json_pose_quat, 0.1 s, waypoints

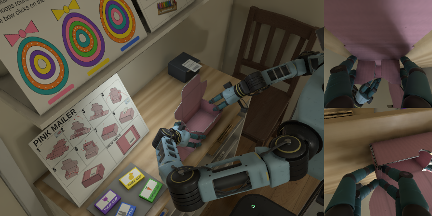R 446 -91 61, 61 22 -76, 1 96 29, 5, tips 18 -12 130, 19 9 130, -19 7 129, -19 -5 127. L 454 89 31, -1 -78 -63, 100 -1 0, 96, tips 17 57 134, 19 -55 134, -19 -59 133, -19 60 133. Base. Camera 46 809 1066, 41 -54 -73, -80 -60 -1
{"right": {"position": [0.446, -0.091, 0.061], "rotation": [0.317, 0.051, 0.937, 0.137], "gripper": 0.005, "thumb": [0.018, -0.012, 0.130], "index": [0.019, 0.009, 0.130], "middle": [-0.019, 0.007, 0.129], "ring": [-0.019, -0.005, 0.127]}, "left": {"position": [0.454, 0.089, 0.031], "rotation": [0.304, 0.640, 0.635, -0.307], "gripper": 0.096, "thumb": [0.017, 0.057, 0.134], "index": [0.019, -0.055, 0.134], "middle": [-0.019, -0.059, 0.133], "ring": [-0.019, 0.060, 0.133]}, "base": [0.000, 0.000, 0.000]}

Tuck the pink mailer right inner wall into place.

{"right": {"position": [0.447, -0.091, 0.059], "rotation": [0.315, 0.052, 0.938, 0.137], "gripper": 0.000, "thumb": [0.019, -0.005, 0.127], "index": [0.019, -0.002, 0.125], "middle": [-0.019, -0.003, 0.124], "ring": [-0.019, 0.001, 0.124]}, "left": {"position": [0.454, 0.088, 0.026], "rotation": [0.299, 0.643, 0.636, -0.304], "gripper": 0.081, "thumb": [0.018, 0.046, 0.136], "index": [0.019, -0.035, 0.137], "middle": [-0.019, -0.037, 0.137], "ring": [-0.019, 0.036, 0.137]}, "base": [0.000, 0.000, -0.001]}
